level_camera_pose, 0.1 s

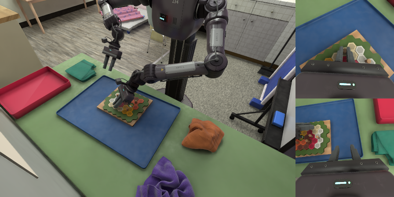R -244 587 814, -34 76 -55, -84 1 54, 36. L -172 664 580, -64 73 -23, -33 1 94, 11. Base. Camera 710, 1 73 69, 100 -1 0
R439647453466576445416501554036 L457666395436573477467501594011 B500500500

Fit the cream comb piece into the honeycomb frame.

L457666395436573477467501594023
